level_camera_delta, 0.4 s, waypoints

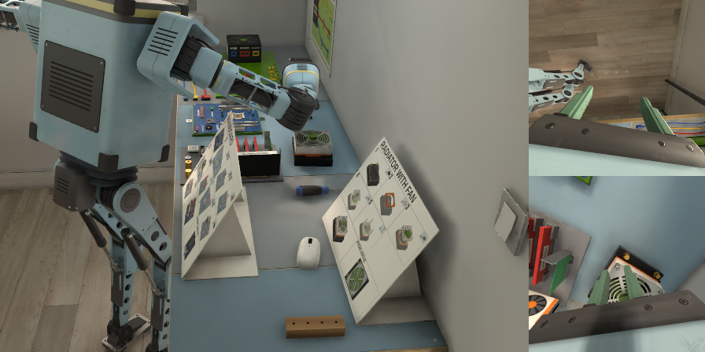R 131 936 1840, 1 100 0, 70 -1 72, 26. L -624 757 2076, -1 100 1, 20 -1 98, 82. Base. Camera 1021, 1 53 85, 100 -2 0

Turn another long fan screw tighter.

R500496470499406500500 L500500500500500499501 B500500500
